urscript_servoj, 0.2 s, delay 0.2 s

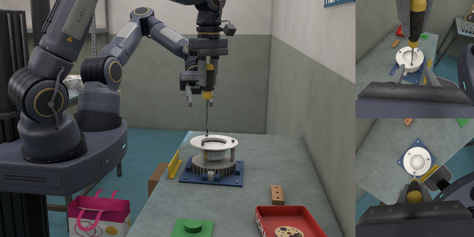R joints -50 41 -14 77 -7 76 81, 432 68 255, -1 -1 -100, -65 -76 1, 29. L joints 72 41 75 122 -9 34 -76, 405 129 182, 22 -79 -57, -96 -27 0, 52. Torso joints 505. Base. Camera 543 -1013 415, -17 95 -24, 98 18 0
servoj([-0.8773, 0.7135, -0.2479, 1.3382, -0.1164, 1.3340, 1.4224]) # right
rq_move(188) # right
servoj([1.2551, 0.7123, 1.3095, 2.1278, -0.1512, 0.5918, -1.3279]) # left
rq_move(134) # left
set_torso([0.505])
set_base([0.000, 0.000, 0.0000])

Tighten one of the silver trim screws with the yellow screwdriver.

servoj([-0.7413, 0.6988, -0.0200, 1.3413, -0.2616, 1.3487, 0.5250]) # right
rq_move(255) # right
set_base([0.000, 0.000, 0.0001])
